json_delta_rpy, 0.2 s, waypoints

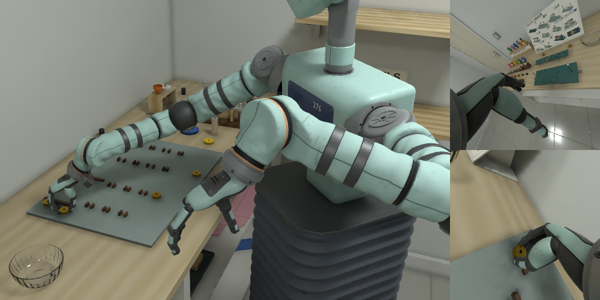R 644 -343 24, 0 0 -100, 93 -36 0, 18, tips 12 23 104, 21 55 106, 6 53 105. L 484 316 361, 0 0 -100, -100 0 0, 81, tips 13 10 103, 18 -89 104, 3 -90 105. Base. Camera 705 856 828, -37 -80 -48, -91 41 2

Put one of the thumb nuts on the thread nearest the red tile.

{"right": {"position": {"x": -1.1, "y": -0.4, "z": 18.0}, "rotation": {"roll": -0.3, "pitch": -0.3, "yaw": -0.4}, "grip": 0.04, "thumb": {"thumb_x": 3.1, "thumb_y": 22.3, "thumb_z": -7.1}, "index": {"index_x": -2.0, "index_y": -12.9, "index_z": -4.0}, "middle": {"middle_x": -0.9, "middle_y": -9.0, "middle_z": -3.9}}, "left": {"position": {"x": 0.1, "y": -0.1, "z": 0.0}}}
